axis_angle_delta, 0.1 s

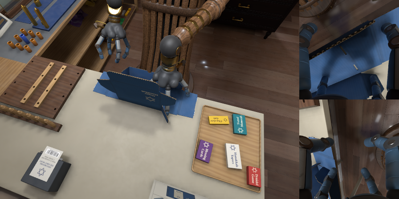R 299 -232 836, 51 0 -86, -59 72 -35, 109, tips 0 -64 179, 63 0 179, 0 64 179, -63 0 179. L 447 121 818, 16 5 -99, -29 96 0, 195, tips 0 110 179, 110 0 179, 0 -110 179, -109 0 179. Base. Camera 879 185 1555, -45 -16 -88, -31 95 -2

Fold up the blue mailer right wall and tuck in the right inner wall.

right position: -0.4 -0.3 -2.8; rotation: -0.20 -0.96 0.21 4.6; gripper: 12.0; thumb: 0.0 -0.5 0.0; index: 0.6 0.0 0.0; middle: 0.0 0.5 0.0; ring: -0.6 0.0 0.0
left position: -0.2 0.0 -1.2; rotation: -0.24 0.21 -0.95 1.5; gripper: 18.6; thumb: 0.0 -0.6 0.2; index: -0.1 0.0 0.0; middle: 0.9 0.4 0.1; ring: 0.0 0.0 0.0
base: 0.0 0.0 0.0
